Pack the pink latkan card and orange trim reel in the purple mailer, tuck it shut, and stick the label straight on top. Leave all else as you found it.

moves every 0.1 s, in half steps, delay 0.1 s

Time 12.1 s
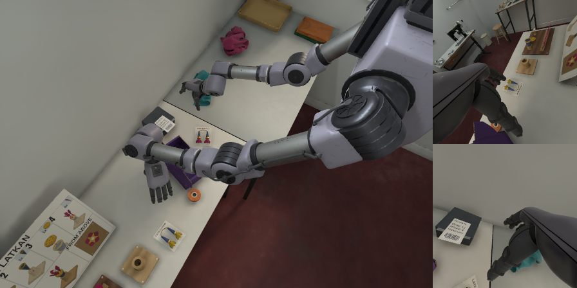C560 R489761454487599501435491575096t515488623i526605624m505606625r484606622l460602603e585677427 L459753345487599506466490594096t515512623i526395624m505394625r484394622l460398603e524671332

hold
Rm500498500
Rm500481499r501490501l500498501
Rm500456485r504458494l505476507
Rm500446462r505437467l511447495
Ri500499500m500461457r503451447l512441467
Rm500484471r501480456l507465454
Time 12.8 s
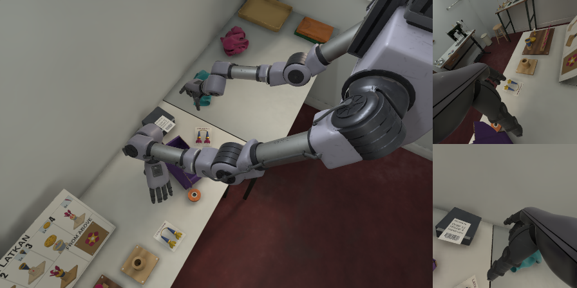C560 R489761454487599501435491575076t515488623i526605624m505551597r489548600l470558605e585677427 L459753345487599506466490594096t515512623i526395624m505394625r484394622l460398603e524671332

Rr500498479l501492468
Ri500501500m500499494r500501493l499502486
Rm500500495l500501494
Lm500502500
Lm500519499r501511501l500502501
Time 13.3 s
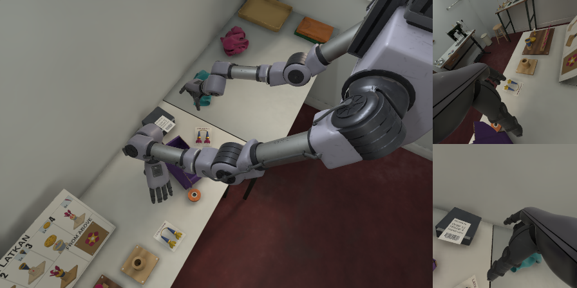C560 R489761454487599501435491575072t515488623i526605624m505543575r489540566l473538561e585677427 L459753345487599506466490594096t515512623i526395624m505394625r484394622l460398603e524671332

Lm500544485r504542494l505524507
Lm500554462r505562467l511553495
Li500501500m500539457r503548448l512559467
Lm500516471r501520459l507535454
Lr500503479l501508468
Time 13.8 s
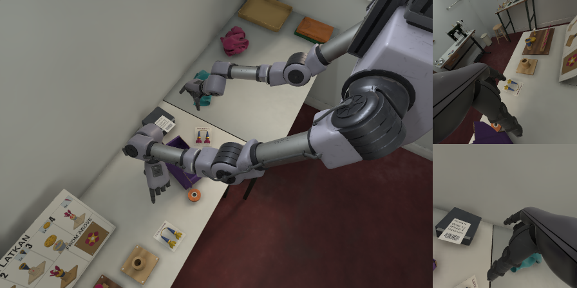C560 R489761454487599501435491575072t515488623i526605625m505543574r489540566l473538560e584677427 L460753345487599506466490594072t515512623i526396625m505455584r489460579l473461584e524671332

Li500499500m500501494r500500492l499498486
Li500501501m500500495l500499494
R503500506502502501500t500503501i500496501 L494504490500502504500t500497501i499508501
R507502516504504505500t500507501i499493501 L486510476496504511500t500493501i499512501
R514504527507506509500t500510501i499491501 L475516455492506521500t500490501i499505500
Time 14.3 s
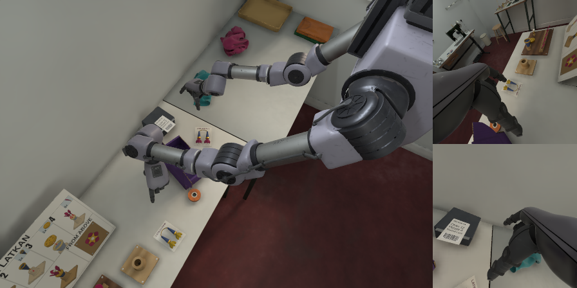C560 R489761455486599502436490576068t515489624i526602625m505543574r489540566l473538560e585677427 L459754344485599506467490594067t515511624i525402626m505457574r489460566l473462560e524671331

R520504537509506512500t500506500 L464518442493510528500t500494500i500504500
R525502545510508515500t500505500i500496500 L460518433491512534500t500495500i500503500
R527502546511508516500t500504500i500496500 L460516430489514535500t500496501i500504501
R528500547511508516500t500506501i500496501 L461510436489518535500t500484501i499515500m500500498r500500498l500500498
R528498544511506516500t500518500i499485500m500500497r500500498l500500498 L461504440490520533500t500497500i500502500m500499500r500500499l500501500
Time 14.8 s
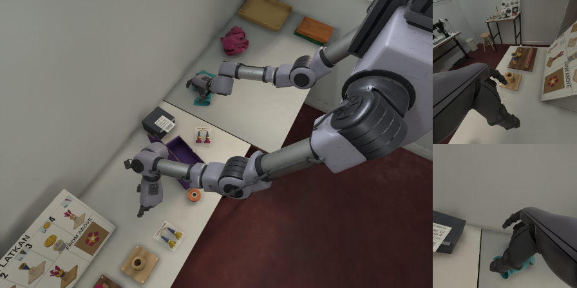C560 R494762465475596511442477578053t515500624i525592626m505543574r489540566l473538560e591681428 L449758328461592500479491597051t515499625i524409626m505457574r489460566l473462560e529675324

R532496544510504518500t500502500i500500499m500500501r500499500l500499500 L465500440492522533500t500489500i499509500m500500499r500500498l500500499
R534496541510504518500t500507500i499493500m500500499r500500499l500500499 L468496444492522533500t500507499i501492499m500500501r500500501l500500501
R535492539510502518500t500491500i501507500m500500502r500500501l500500501 L472492453492524530500
R534490536510500518500m500500501 L474490462493526528500m500500501
R539490537510498518500 L479486465493528528500
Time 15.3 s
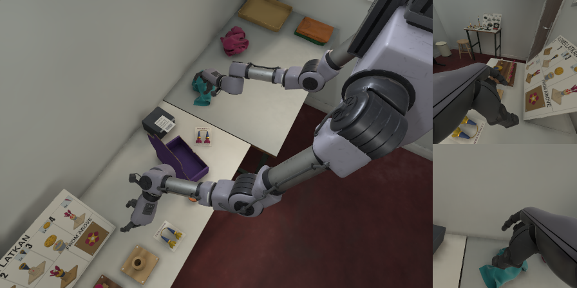C560 R502760477461590520449461577044t515506625i524588626m505543574r489540565l473538559e601685428 L439756315438578504501495600049t515497624i524410625m505457574r489460566l473462560e536679313

R539488532509496519500i500502499 L483484469492528525500
R542484531509494519500 L486484476493530524500
R543484525508492518500 L490484482494532522500
R543482521507490516500 L495484488495532520500
R546482516505488515500 L501482491494534518500
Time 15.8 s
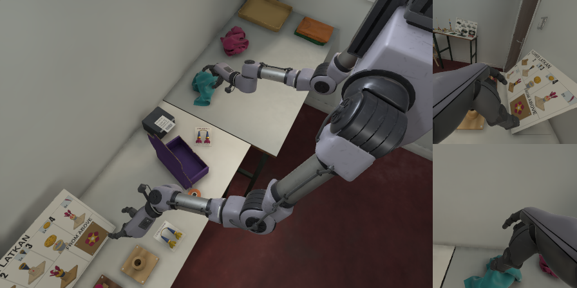C560 R512756485446581524453448571051t515502625i525591625m505543574r489540566l473538560e614689429 L435752309426565518527504596052t515499624i525409625m505456574r489460566l473462560e543681303

R549480512504486514500 L505484499495534516500
R550480506503484511500 L509486501495536513500
R533484487499478509500 L515488506496538511500
R500492461494470506500 L518488508497538510500
R483484465493470508500 L523490511495538509500
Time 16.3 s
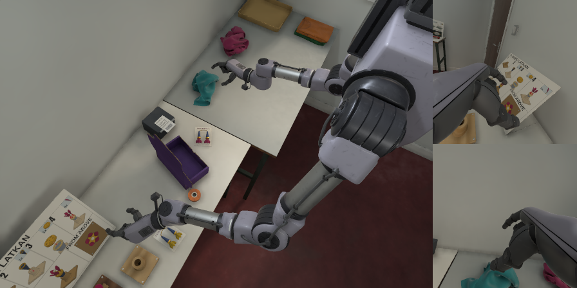C560 R521752484435575515448442563051t515502625i525591625m505543574r489540566l473538560e628690429 L437748310428557539555513583052t515499624i525409625m505456574r489460566l473462560e550681292

R484462495494478510500 L529492514496538507500
R495442525496484514500 L537494517496538502500
R497438529496486514500 L539496516497538501500
R498436527496486511500 L543500518496538500500
R499434525496486511500 L549502519497540498500
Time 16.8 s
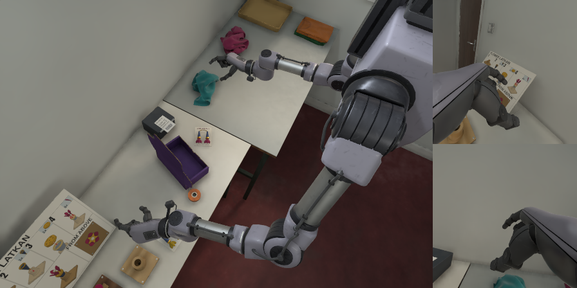C560 R518741485427568500443439555051t515502625i525591625m505543574r489540566l473538560e631689434 L446746315442557559578518560052t515499624i525409625m505456574r489460566l473462560e557679283

R500434521496484511500 L548502528500538496500
R502434517497484510500 L544502544507538492500
R502432513495482509500 L523482560511536497500
R506432510494480506500 L500450563509532505500
R506434506494480506500 L487426562508530510500
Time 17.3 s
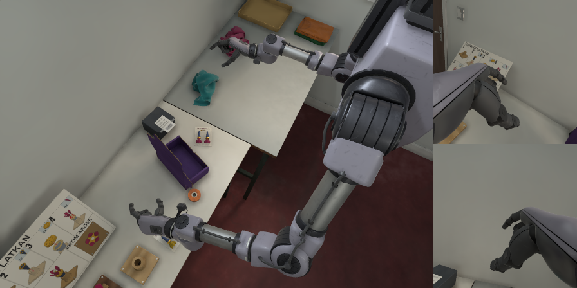C560 R519723489423562486440437549051t515502625i525591625m505543574r489540566l473538560e636687443 L456744326466556576594514532052t515499624i525409625m505456574r489460566l473462560e561677278

R508434502495480504500 L487420562507530511500
R511434497494478503500 L493416563507532511500
R512434495493478500500 L499416564507534511500
R512436491494478499500 L507414564505534512500
R514438487496476495500 L512416563503536511500
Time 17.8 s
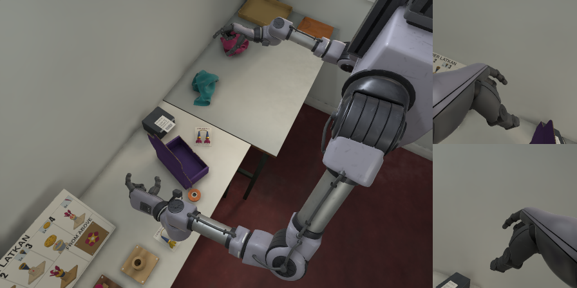C560 R521707488426560469433438541051t515502625i525591625m505543574r489540566l473538560e642683453 L455724342484548586597523506052t515499624i525409625m505456574r489460566l473462560e557674276

R519442483495476493500 L520420558501536510500
R520446482495478493500 L523422553499536509500
R521448480496480491500 L528422551497536510500
R522452478495480488500 L533426550495534509500
R523454476495480488500 L538430546493534508500
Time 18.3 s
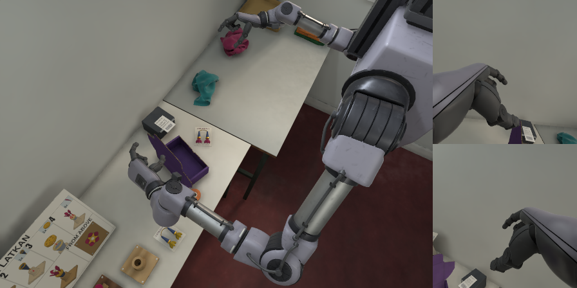C560 R527692483438563454422444529051t515502625i525591625m505543574r489540566l473538560e648678462 L462704356507549587592531475052t515499624i525409625m505456574r489460566l473462560e552671273

R525460477496480486500 L542434539490534508500
R526462476497482485500 L544438532489534510500
R526464476498482483500 L546440529488534509500
R529468475498484483500 L549446524483532509500
R529470475499486481500 L551448520482530508500
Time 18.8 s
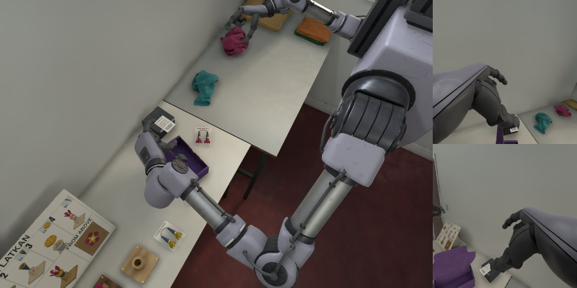C560 R534683476455569443412456517051t515502625i525591625m505543574r489540566l473538560e652671471 L474688365527559576578533447052t515499624i525409625m505456574r489460566l473462560e548667270

R530474476499486481500 L551454516481528509500
R530476476500488479500 L551456511478528510500
R528480479501490482500 L545462506481524509500
R522486483502492485500 L536472502484518507500
R513492489501494491500 L522484499490510506500
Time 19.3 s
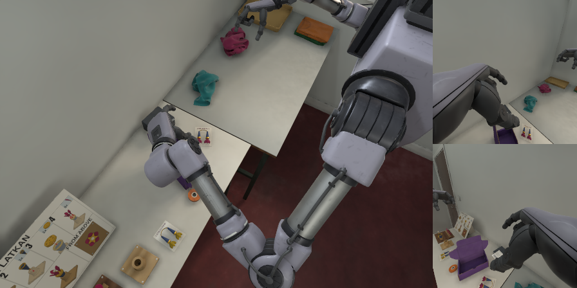C560 R542677470473576440404471507051t515502625i525591625m505543574r489540566l473538560e656664478 L487678367536574557561528426052t515499624i525409625m505456574r489460566l473462560e544663268

R506496497 L509494501
L503500499498502499500
hold
hold
hold
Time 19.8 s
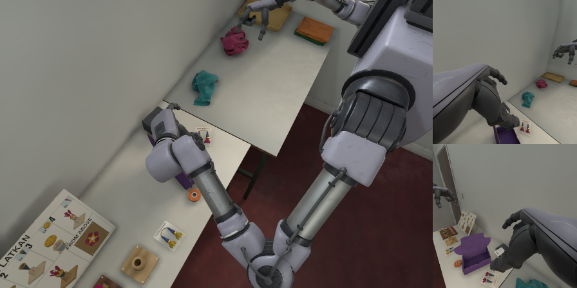C560 R544676469476576440404474505051t515502625i525591625m505543574r489540566l473538560e657662479 L489676367537576553558526423052t515499624i525409625m505456574r489460566l473462560e543662268

B496499494
B486496480
B473492461
B462489446
B456487437
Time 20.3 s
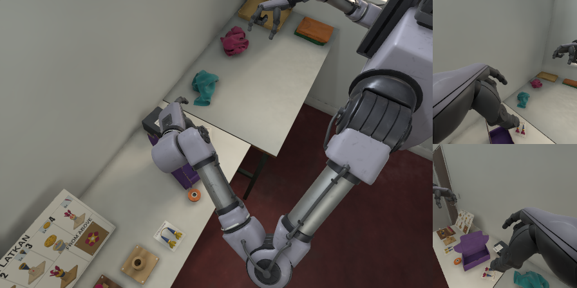C560 R558676473472576442404474512051t515502625i525591625m505543574r489540566l473538560e668662475 L496676375541576550552526418052t515499624i525409625m505456574r489460566l473462560e543662270

B455488436
B460489442
B470492456
B484495476
hold
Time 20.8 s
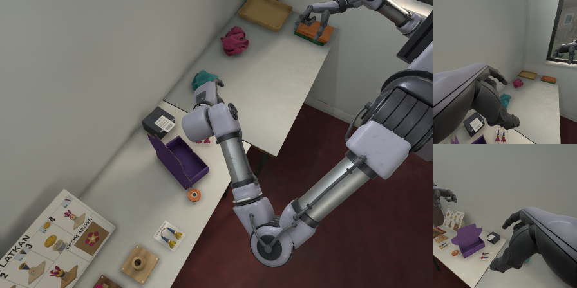C560 R600677476461576449408474531051t515502625i525591625m505543574r489540566l473538560e710662456 L520677392550576541535526410052t515499624i525409625m505456574r489460566l473462560e545662281

hold
hold
L500500500
hold
hold
R498500499 L499504497500496500500
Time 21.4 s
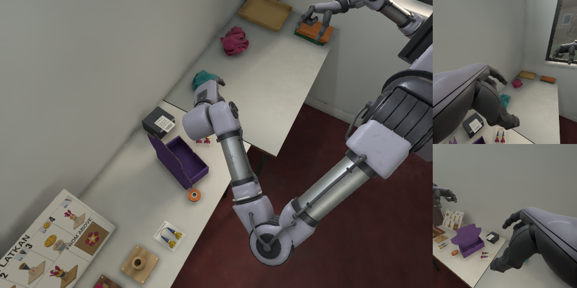C560 R600677476461576449408474531051t515502625i525591625m505543574r489540566l473538560e711662455 L520676392550576541535526410052t515499624i525409625m505456574r489460566l473462560e545662282

R496500500 L498508492499490497500
L495516485499482497500
R496500500498498499500 L492524482499476495500
R497500498 L493530477499468495500
L490534473498462492500
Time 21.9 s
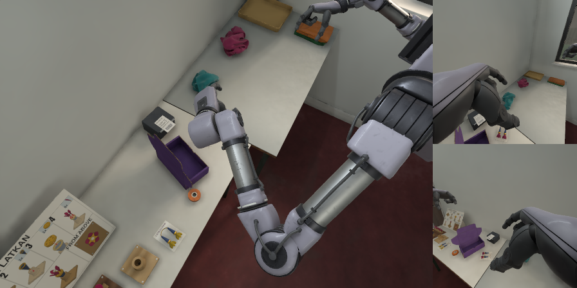C560 R599676476462576448408474530051t515502625i525591625m505543574r489540566l473538560e710663455 L518680389546575547548524416052t515499624i525409625m505456574r489460566l473462560e547659276

L492536470498462492500
L493534473500462493500
L491534472499460495500
L491536472499460495500
L491536472497460494500
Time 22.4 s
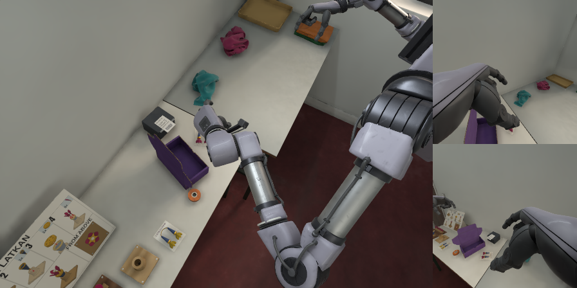C560 R599676476462576448408475530051t515502625i525591625m505543574r489540566l473538560e709664455 L515689382532573560575519437052t515499624i525409625m505456574r489460566l473462560e558658267

L493536473498460492500
L492536474498460492500
L492538474497460494500
L490538473497460494500
L492538474498460492500
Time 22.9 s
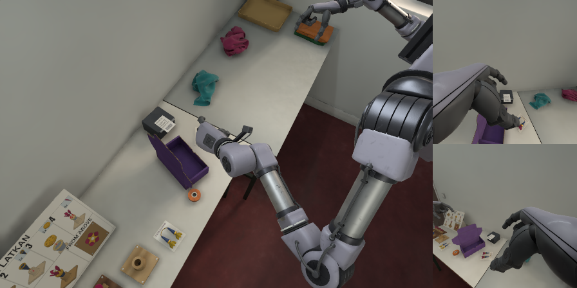C560 R599676476462576448408475530051t515502625i525591625m505543574r489540566l473538560e709664455 L513698376515573567593512466052t515499624i525409625m505456574r489460566l473462560e576668269

L491536476498460492500
L491536476497460494500
L492536474497460494500
L491536476497460494500
L491536476500460493500
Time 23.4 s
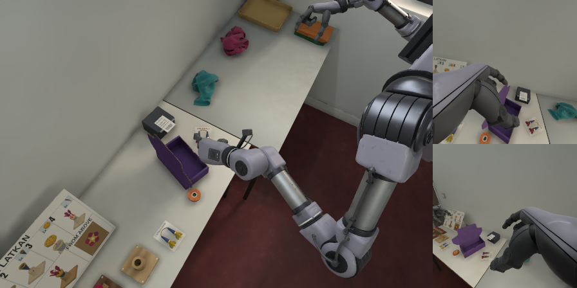C560 R599676475462576448408475530051t515502625i525591625m505543574r489540566l473538560e709664455 L510707369496574567600505500052t515499624i525409625m505456574r489460566l473462560e593677278

L490534478499462495500
L491536476497460494500
L493536477498460492500
L493536477498460492500
L490534478497462494500
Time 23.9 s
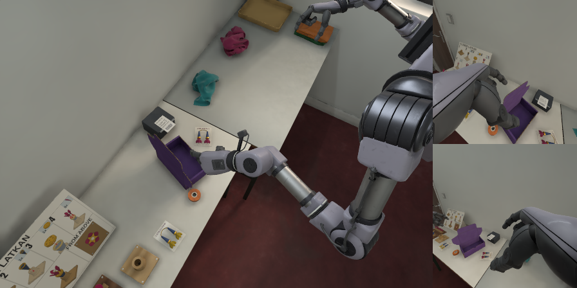C560 R599676476462576448408475530051t515502625i525591625m505543574r489540566l473538560e709664455 L507716363479575562594499534052t515499624i525409625m505456574r489460566l473462560e604682289

L490536478497460494500
L490534478498460492500
L490534478498460492500
L490534478497462494500
L491532481497466494500
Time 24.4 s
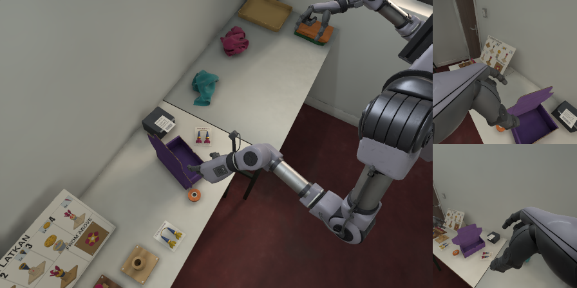C560 R599676476462576448408475530051t515502625i525591625m505543574r489540566l473538560e709664455 L504725356464578551577494564052t515499624i525409625m505456574r489460566l473462560e606686299

L493526484499470495500
L493518489499478495500
L496512491499486497500
L498506496498494499500
hold
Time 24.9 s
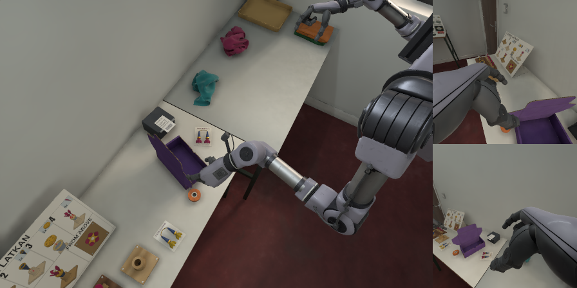C560 R599676476462576448408475530051t515502625i525591625m505543574r489540566l473538560e709664455 L502730353458580542562492578052t515499624i525409625m505456574r489460566l473462560e604688305

hold
hold
hold
R500504500 L500504500
R500512500e502512501 L500514500e500514500
R500524500e502524501 L501524498e500526500
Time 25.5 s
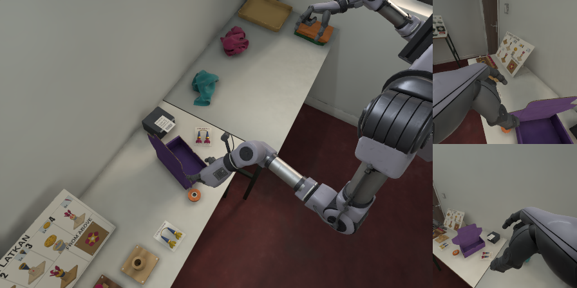C560 R599677476462576448408475530051t515502625i525591625m505543574r489540566l473538560e709664454 L502731353458581541562492578052t515499624i525409625m505456574r489460566l473462560e604688305

R500534500e502534501 L501534498e500538500
R500540500e500540500 L500540500e500540500
R500552500e499548497 L500552500e499544502
R500556500e499550495 L500554500e499544502
R500552500e499548497 L500552500e499544502
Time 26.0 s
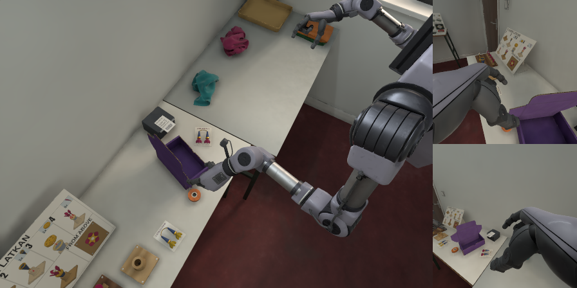C560 R599687476462576448408475530051t515502625i525591625m505543574r489540566l473538560e709673454 L502741353458581541562492578052t515499624i525409625m505456574r489460566l473462560e604697305

R500544500e500544500 L500544500e500544500
R500540500e502542501 L500542500e500544500
R500544500e500544500 L500544500e500544500
R500542500e502542501 L500542500e500544500
R500544500e500544500 L500542500e500544500
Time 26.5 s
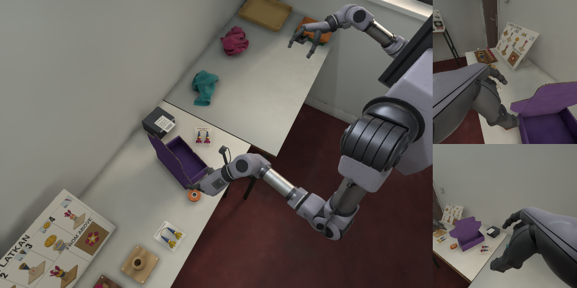C560 R599699476462576448408475530051t515502625i525591625m505543574r489540566l473538560e709685454 L502753353458581541562493578052t515499624i525409625m505456574r489460566l473462560e604708305

R500546500e500546500 L500546500e500544500
R500546500e500544500 L500546500e500544500
R500540500e502542501 L500540500e500544500
R500542500e502544501 L500542500e500544500
R500546500e500546500 L500546500e500544500
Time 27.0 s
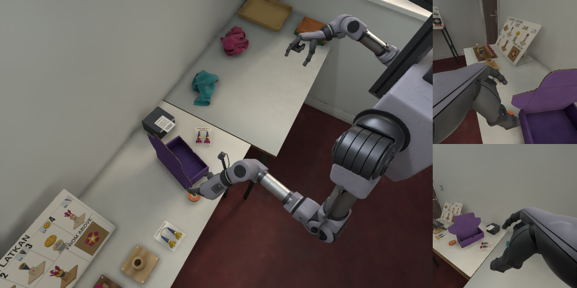C560 R599710476462576448408475530051t515502625i525591625m505543574r489540566l473538560e709696454 L502764353458581541562492578052t515499624i525409625m505456574r489460566l473462560e604719305

R500544500e500542500 L500544500e500544500
R500542500e500544500 L500542500e500544500
R500542500e502542501 L500542500e500544500
R500546500e500544500 L500546500e500544500
R500544500e500544500 L500544500e500546500
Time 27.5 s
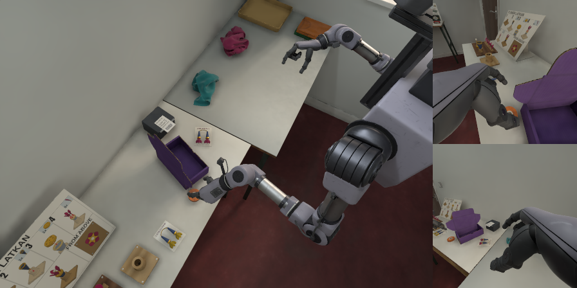C560 R599722476462576448408475530051t515502625i525591625m505543574r489540566l473538560e709707454 L502776353458581541562492578052t515499624i525409625m505456574r489460566l473462560e604730305

R500544500e500544500 L500544500e500544500
R499542502e500542500 L500542500e500544500
R500544500e500544500 L500544500e500544500
R500542500e502542501 L500542500e500544500
R500538500e502540504 L500538500e500544500
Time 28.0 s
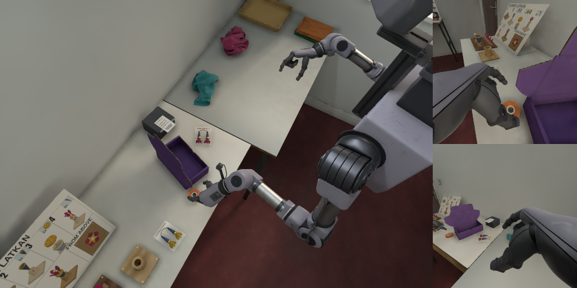C560 R599733476462576448408475530051t515502625i525591625m505543574r489540566l473538560e709719454 L502787353458581541562492578052t515499624i525409625m505456574r489460566l473462560e604742305

R500530500e503534506 L500528500e500542500
R500518500e502522504 L500520500e500528500
R500508500 Le500512500
hold
hold
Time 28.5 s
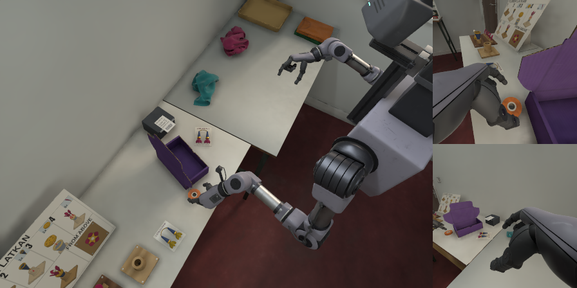C560 R599738476462576448408475530051t515502625i525591625m505543574r489540566l473538560e709726455 L502792353458581541562492578052t515499624i525409625m505456574r489460566l473462560e604750305

L499510502
L496520502
L493534508500498500500
L492544509
L491550511
L493548508
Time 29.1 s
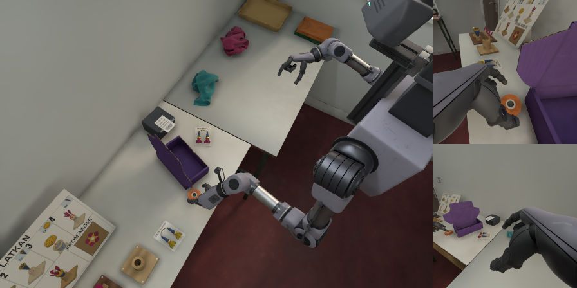C560 R599738476462576448408475530051t515502625i525591625m505543574r489540566l473538560e709726455 L501798354457581541561493579052t515499624i525409625m505456574r489460566l473462560e603751308

L495540504
L498530503
L499520502
L499512502
hold
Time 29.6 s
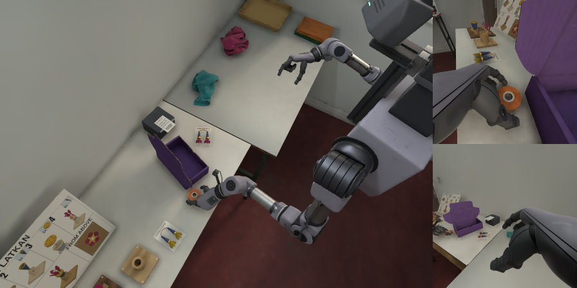C560 R599738476462576448408475530051t515502625i525591625m505543574r489540566l473538560e709726455 L500807355457581541561492579052t515499624i525409625m505456574r489460566l473462560e601751310

hold
L500500500
hold
Lt500498500i500504500
Lt500494500i499507500
Lt500491500i499510500
Lt500490500i499510500
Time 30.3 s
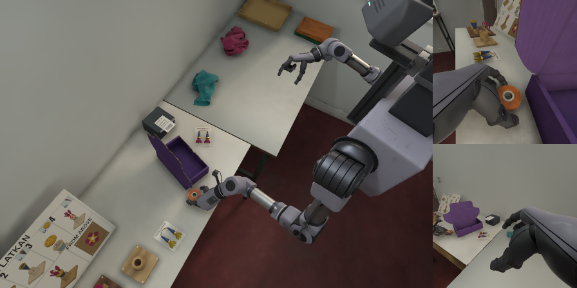C560 R599738476462576448408475530051t515502625i525591625m505543574r489540566l473538560e709726455 L500808355457581541561492579045t515495624i524414625m505456574r489460566l473462560e601751310

Lt500489500i500506500
Lt500491500i500505500
Lt500498500
Lt501493500i499512499m500500497r500499498l500500498
Lt501486498i498518497r500500497
Lt502484498m500500497r500500497l500500497
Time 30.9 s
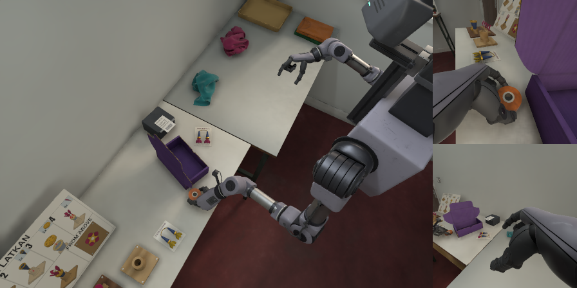C560 R599738476462576448408475530051t515502625i525591625m505543574r489540566l473538560e709726455 L499808355457581541561492579035t515488625i523421625m505456573r489460565l473462559e601751310

Lt502482498i499518497m500500497r500500497
Lm500500497r500500497l500500498
Lm500500497r500500497l500500498
Lm500500497r500500497l500500498
hold
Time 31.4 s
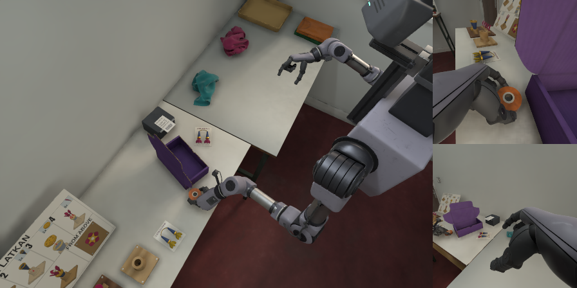C560 R599738476462576448408475530051t515502625i525591625m505543574r489540566l473538560e709726455 L499808355457581541561492579034t514488624i523422626m505456568r489460560l473462555e601751310

L500500500m500500497r500499497l500499498
L500494500
L500486500
L504472500501500498500m500499498r500498499l500499498
L512460500502500497500
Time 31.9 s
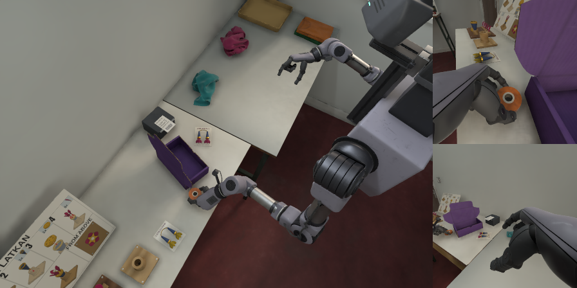C560 R599738476462576448408475530051t515502625i525591625m505543574r489540566l473538560e709726455 L500806355458581541561492579034t514488624i523422626m505456564r488459556l473461553e601751310

L527448502502502492500
L542440504501502487500
L551440511502506485500
L553446517502510485500t504482498l500499500
L540454526501514494500
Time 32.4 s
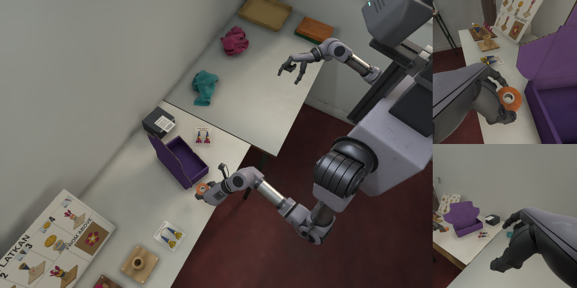C560 R599738476462576448408475530051t515502625i525591625m505543574r489540566l473538560e709726455 L509792357466583544563485577034t514488624i523422626m505455563r488457556l472461551e608750309

L524462537501518503500
L503472550500524512500
L486480559499526518500
L472486567499526518500
L463490576501526514500
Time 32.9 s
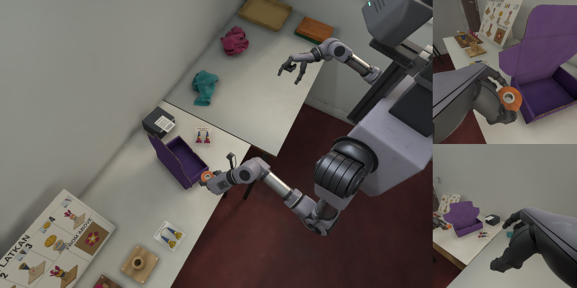C560 R599738476462576448408475530051t515502625i525591625m505543574r489540566l473538560e709726455 L512784369470582549577491564035t515488624i523422626m505455563r488457556l472460551e615750317

L452492583501524510500
L441496588502522508500
L433500586502518504500
L426504579502516501500
L417508574499514497500
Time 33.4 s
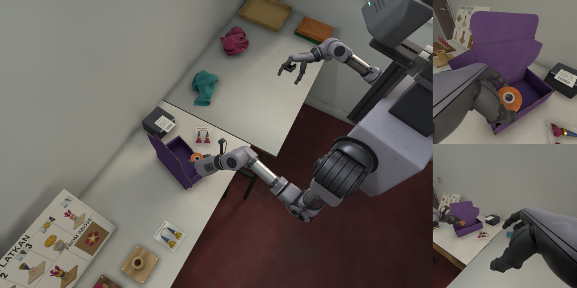C560 R599738476462576448408475530051t515502625i525591625m505543574r489540566l473538560e709726455 L498783390474579555588496548035t515488624i523422626m505455563r488457556l472460551e603752329

L414508568500512496500
L423508557500510496500
L433508547499508495500
L451506532498506496500
L469502521499504497500
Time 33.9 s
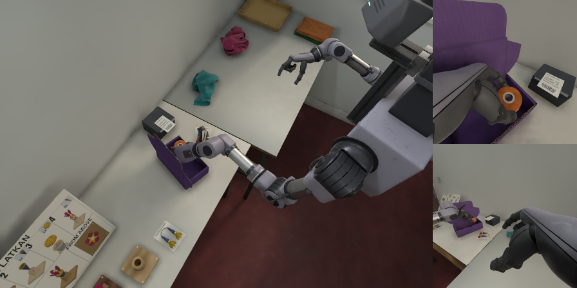C560 R599739476462576448408475530051t515502625i525591625m505543574r489540566l473538560e709726455 L479786405482580557592492539035t515488624i523422626m505455563r488457556l472460551e580750341

L486502508
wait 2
L500500500
L500502500
L500508500
L498516499
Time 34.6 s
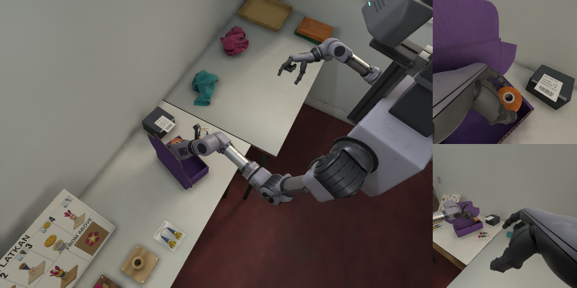C560 R599738476462576448408475530051t515502625i525591625m505543574r489540566l473538560e709726455 L476786407484581557592492538035t515488624i523422626m505455563r488457556l472460551e575749344

L498528496
L495538497
L496550495
L495554497
L498554496
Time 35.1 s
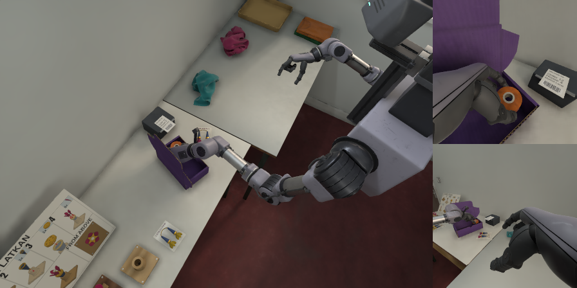C560 R599738476462576448408475530051t515502625i525591625m505543574r489540566l473538560e709726455 L475794407484581557592492538035t515488624i523422626m505455563r488457556l472460551e574748343

L497552498
L498542499
L498534499
L501520498
L501512498
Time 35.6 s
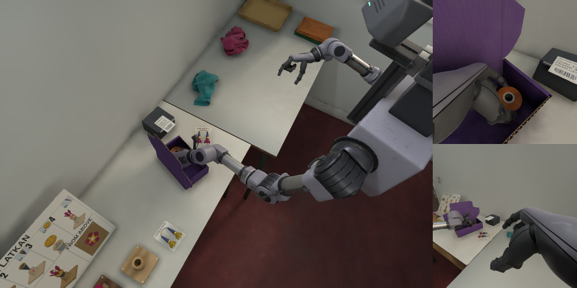C560 R599738476462576448408475530051t515502625i525591625m505543574r489540566l473538560e709726455 L474806406484581557592492538035t515488624i523422626m505455563r488457556l472460551e571748344

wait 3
Lt501490499i499509499
Lt499500500i500501500
Lt500501500i500499500
hold
Lt501500500i500499500
Lt500501500i500499500
